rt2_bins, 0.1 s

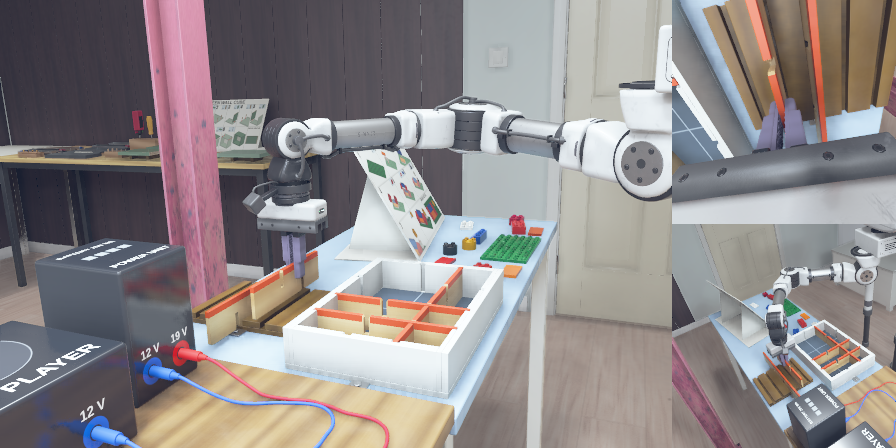R 748 231 72, 0 0 -100, 97 24 0, 5. Base. Camera 51 938 385, 63 -74 -23, -77 -64 -4

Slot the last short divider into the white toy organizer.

0 125 127 140 128 128 123 255 128 128 128
